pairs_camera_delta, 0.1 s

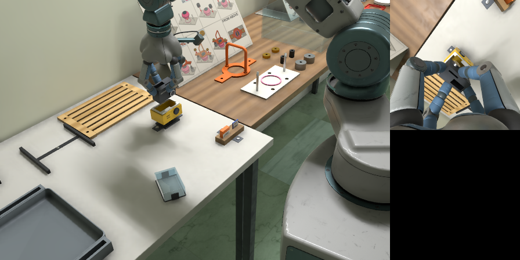R -86 -128 1050, 1 71 70, -68 52 -52, 56, tips 0 -37 157, 22 0 156, 0 38 157, -22 0 156. Base. Camera 648, -6 -80 -60

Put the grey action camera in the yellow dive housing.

position x=+0 y=+2 z=+2 rotation rx=+0.4 ry=-0.5 rz=-0.3 grip=-15 thumb thumb_x=+0 thumb_y=+16 thumb_z=-5 index index_x=-15 index_y=+1 index_z=-8 middle middle_x=+0 middle_y=-26 middle_z=-11 ring ring_x=+15 ring_y=+1 ring_z=-8 | base forward=+0 left=+0 turn_left=+0.0
